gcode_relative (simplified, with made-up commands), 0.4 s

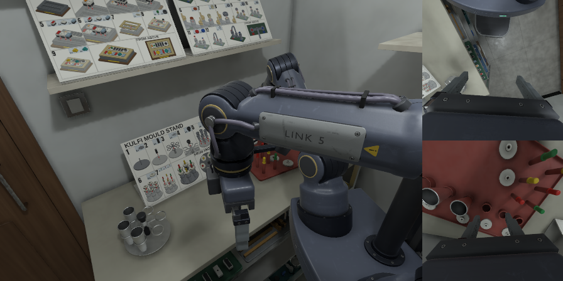R 68 -709 136, 2 -2 -100, 69 72 0, 57. L 377 24 376, 0 0 -100, 0 100 0, 110. Base. Camera 424 317 727, -5 -86 -51, -99 11 -9

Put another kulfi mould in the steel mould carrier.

T1 G91 G1 X-62.8 Y-39.8 Z-2.1 A0.8 B1.1 C0.0 S56.9
T2 G91 G1 X-0.3 Y-0.2 Z0.1
